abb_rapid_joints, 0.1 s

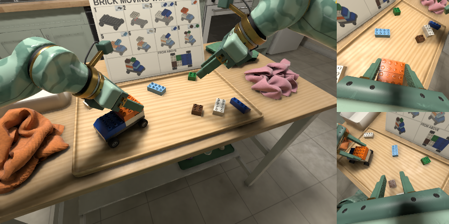R joints 102 70 -67 115 -107 83 -23, 559 -261 149, 43 44 -79, 71 -71 0, 37. L joints 104 24 -82 99 -117 68 -8, 578 -51 82, 25 -59 -77, -92 -40 0, 62. Torso joints 167. Base. Head -21 45. Camera 224 -29 380, 66 -25 -71, -35 -94 0
T_ROB_R: MoveAbsJ [102.4,70.3,-66.7,115.1,-107.2,82.7,-23.3], vmax, fine, tool0;
T_ROB_R: g_MoveTo 37.5;
T_ROB_L: MoveAbsJ [103.6,23.7,-81.9,99.2,-117.2,67.7,-8.4], vmax, fine, tool0;
T_ROB_L: g_MoveTo 62.5;
Set_torso [166.9];
Set_base [0.0,0.0,0.0];
Set_head [-20.8,45.1];

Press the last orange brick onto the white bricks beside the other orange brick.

T_ROB_R: MoveAbsJ [102.5,70.2,-66.7,114.9,-107.2,82.8,-23.4], vmax, fine, tool0;
T_ROB_L: MoveAbsJ [102.9,23.2,-82.8,98.6,-117.4,67.8,-8.5], vmax, fine, tool0;
T_ROB_L: g_MoveTo 47.6;
Set_head [-20.8,45.3];
